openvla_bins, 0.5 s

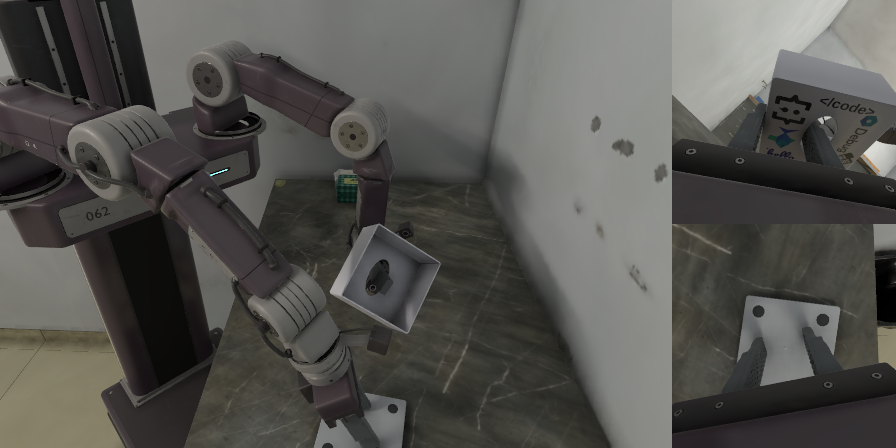R 41 283 639, 36 75 55, 14 54 -83, 48. L 97 106 683, 12 24 -96, -83 -51 -23, 44. Camera 611, 0 -84 -55

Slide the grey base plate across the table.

113 128 129 128 128 128 110 128 128 128 128 128 128 70
